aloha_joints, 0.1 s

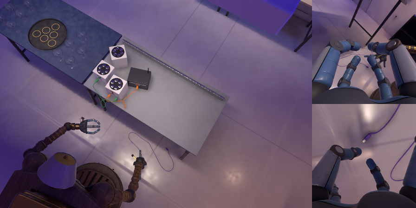R joints 87 19 -109 62 21 -58 78, 451 -328 138, 0 0 -100, 39 -92 0, 24, tips 0 -22 179, 146 0 157, 0 22 179, -144 0 160. L joints 91 40 -119 85 136 -47 54, 590 171 518, 42 -89 -15, -16 -24 96, 34, tips 0 27 179, 27 0 179, 0 -27 179, -26 0 178. Torso joints 125. Base. Camera 158 -482 2877, 35 9 -93, 37 -93 5
[1.594, 0.698, -2.069, 1.484, 2.379, -0.816, 0.938, 0.17, 0.000, 0.027, 0.179, 0.027, 0.000, 0.179, 0.000, -0.027, 0.179, -0.026, 0.000, 0.178, 1.518, 0.334, -1.897, 1.081, 0.374, -1.004, 1.361, 0.12, 0.000, -0.022, 0.179, 0.146, 0.000, 0.157, 0.000, 0.022, 0.179, -0.144, 0.000, 0.160, 0.125, 0.000, 0.000, 0.000]

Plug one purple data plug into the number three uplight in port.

[1.595, 0.707, -2.070, 1.500, 2.376, -0.807, 0.951, 0.18, 0.000, 0.027, 0.179, 0.027, 0.000, 0.179, 0.000, -0.027, 0.179, -0.027, 0.000, 0.179, 1.537, 0.339, -1.915, 1.101, 0.374, -1.017, 1.366, 0.12, 0.000, -0.021, 0.179, 0.147, 0.000, 0.157, 0.000, 0.022, 0.179, -0.146, 0.000, 0.157, 0.100, 0.000, 0.000, 0.000]
